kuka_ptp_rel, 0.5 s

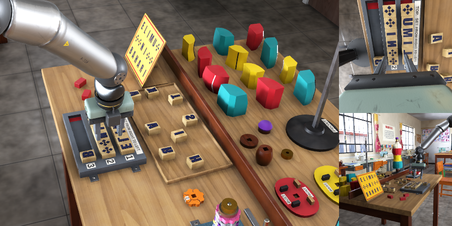R joints 28 30 43 118 -15 39 -69, 477 99 857, 0 18 -98, 100 3 1, 47. Torso joints 447. Base. Camera 277 -789 1643, 30 73 -62, 94 -34 5

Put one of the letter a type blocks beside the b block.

PTP_REL {A1 -16.79, A2 12.15, A3 -8.30, A4 -24.75, A5 -9.47, A6 14.33, A7 5.94}
